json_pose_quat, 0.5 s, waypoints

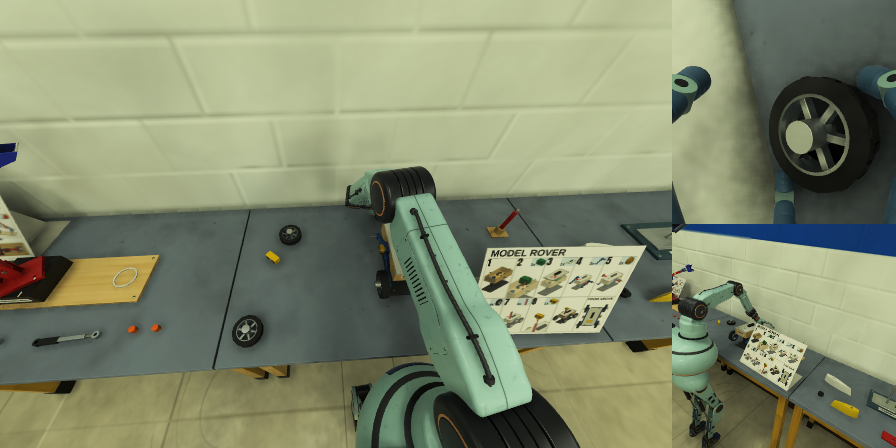R 693 -68 42, 37 -65 -67, -32 58 -75, 113, tips 0 -65 146, 56 32 147, -56 33 147. Base. Camera 43 205 767, 62 -4 -78, -7 -100 0
{"arm": {"position": [0.693, -0.068, 0.042], "rotation": [0.105, -0.230, 0.883, -0.396], "gripper": 0.113, "thumb": [0.000, -0.065, 0.146], "index": [0.056, 0.032, 0.147], "middle": [-0.056, 0.033, 0.147]}, "base": [0.000, 0.000, 0.000]}

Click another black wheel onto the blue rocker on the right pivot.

{"arm": {"position": [0.694, -0.070, 0.039], "rotation": [0.106, -0.231, 0.883, -0.395], "gripper": 0.092, "thumb": [0.000, -0.052, 0.146], "index": [0.046, 0.027, 0.147], "middle": [-0.047, 0.028, 0.146]}}
